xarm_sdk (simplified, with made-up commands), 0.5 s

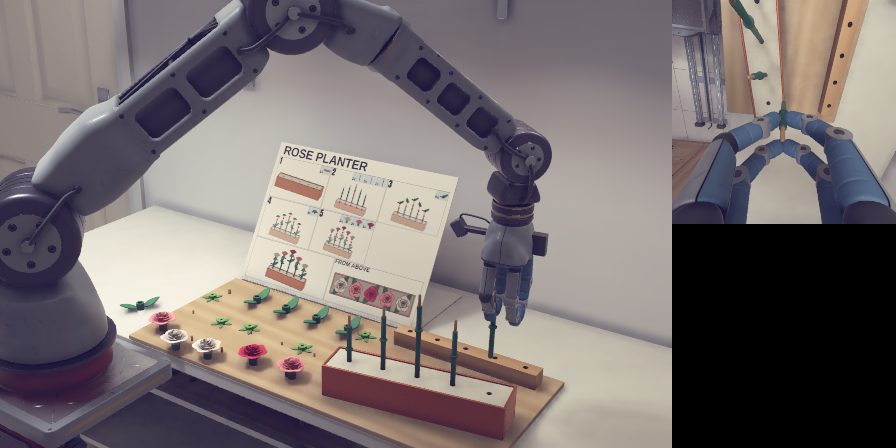R 703 -449 188, 1 1 -100, 99 14 1, 3, tips 18 -10 146, 18 9 146, -18 4 146, -18 -7 146. Base. Camera -416 -927 802, 76 53 -37, 57 -82 0
arm.set_servo_cartesian([703.0, -448.6, 187.6, 179.5, -0.3, 98.0])
arm.set_gripper_position(17)
arm.move_thumb(18.5, -9.8, 146.1)
arm.move_index(18.4, 8.7, 146.4)
arm.move_middle(-18.4, 3.9, 146.2)
arm.move_ring(-18.4, -7.3, 146.2)
base.move(0.0, 0.0, 0.0)

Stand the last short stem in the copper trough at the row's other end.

arm.set_servo_cartesian([680.9, -468.4, 161.8, 180.0, -0.2, 99.5])
arm.set_gripper_position(0)
arm.move_thumb(18.4, -1.3, 142.1)
arm.move_index(18.4, -5.3, 140.4)
arm.move_middle(-18.4, -10.2, 139.1)
arm.move_ring(-18.4, 6.2, 140.2)
base.move(0.0, 0.2, 0.0)
